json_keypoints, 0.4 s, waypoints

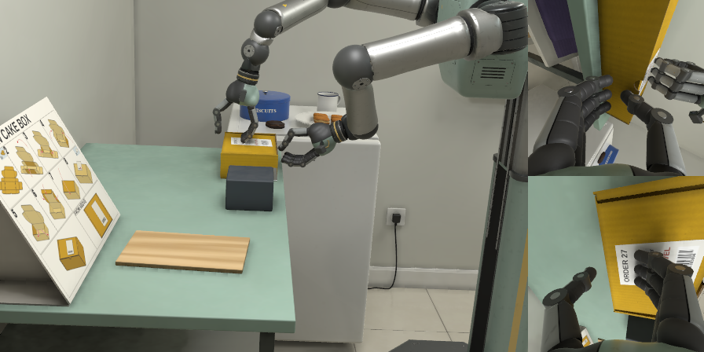R 694 -42 96, 24 1 -97, -97 -1 -24, 56, tips 0 -39 145, 23 34 146, 0 35 146, -23 35 146. L 541 -43 45, 87 -20 -45, 46 0 89, 12, tips 0 16 145, 23 -14 147, 0 -14 146, -23 -14 146. Base. Camera 588 1847 559, 1 -95 -30, -100 -2 4
{"right": {"points": [665.5, -43.4, 212.6, 731.1, -41.6, 105.1, 657.2, -42.6, 87.0], "thumb": [0.0, -38.9, 145.1], "index": [23.0, 34.3, 146.2], "middle": [0.0, 34.9, 146.3], "ring": [-23.0, 35.4, 146.3]}, "left": {"points": [436.5, -19.0, 99.2, 548.4, -42.6, 59.3, 533.6, -42.6, 30.8], "thumb": [0.0, 15.9, 145.0], "index": [23.0, -13.8, 146.6], "middle": [0.0, -13.9, 146.3], "ring": [-23.0, -13.9, 146.3]}, "base": [0.0, 0.0, 0.000]}

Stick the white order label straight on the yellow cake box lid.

{"right": {"points": [664.1, -62.2, 247.5, 742.0, -53.8, 144.1, 646.3, -55.8, 119.1], "thumb": [0.0, -46.9, 145.1], "index": [23.0, 52.8, 146.6], "middle": [0.0, 53.1, 146.7], "ring": [-23.0, 51.2, 146.8]}, "left": {"points": [429.8, 27.7, 114.0, 535.7, -10.6, 69.6, 520.0, -8.4, 41.8], "thumb": [0.0, 16.2, 145.2], "index": [23.0, -13.5, 145.8], "middle": [0.0, -14.0, 145.9], "ring": [-23.0, -14.0, 146.3]}, "base": [-0.1, 0.0, 0.000]}
